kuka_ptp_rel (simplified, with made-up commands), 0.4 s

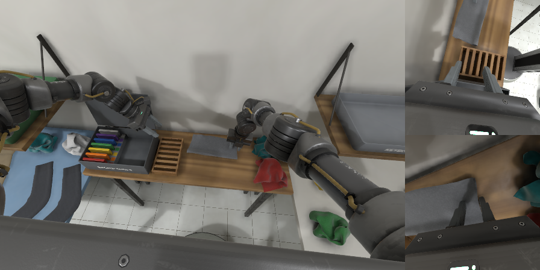R joints 61 -6 -79 11 -62 -14 106, 604 -110 14, 2 7 -100, -10 -99 -7, 32. L joints 79 42 -109 76 -41 26 40, 571 255 160, 0 -58 -82, -100 0 -1, 50. Torso joints 893. Base. Head 6 54. Camera 122 8 779, 58 6 -81, 10 -99 0

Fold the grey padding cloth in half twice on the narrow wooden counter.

R: PTP_REL {A1 0.09, A2 0.29, A3 -1.93, A4 1.35, A5 -0.41, A6 1.07, A7 1.95}
R: GRIP(29.6)
L: PTP_REL {A1 -0.01, A2 0.12, A3 0.01, A4 0.10, A5 0.03, A6 0.00, A7 -0.04}
